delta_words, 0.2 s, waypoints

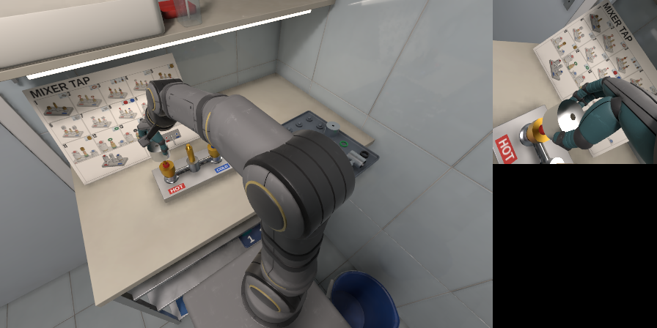R -239 427 419, 0 100 0, -81 0 59, 44, tips 13 10 104, 21 67 105, 6 68 105. Base. Head -34 50. Camera 591, 0 76 64, 100 0 0

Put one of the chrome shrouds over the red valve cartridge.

R right 1 down 1 away 1 tipaway 0 close 15t500514498i499493499m500493498 B500500500 E499500
